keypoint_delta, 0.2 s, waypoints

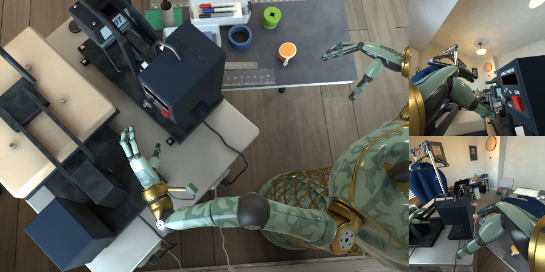R 278 665 295, -67 64 -37, -48 0 88, 81, tips 13 -10 103, 18 89 104, 3 90 105. L -143 825 201, -5 39 92, 63 73 -27, 80, tips 13 7 104, 18 -85 105, 3 -86 105. Camera 2015, 0 97 25, 100 0 0

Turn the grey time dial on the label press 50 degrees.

R500500500500500501500500501 L495493492507496499506510499t500500500i500500500m500500500
